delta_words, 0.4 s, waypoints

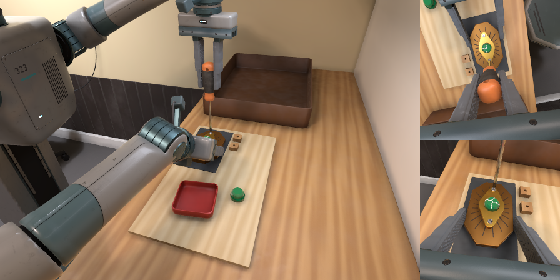R -28 427 561, 24 63 74, 95 0 -31, 88. L -8 264 627, 0 100 0, -92 0 39, 33. Base. Camera 1256, -1 58 81, 100 2 0

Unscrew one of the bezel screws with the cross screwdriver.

R tipaway 0 close 10 L right 2 near 2 cw 60 close 33
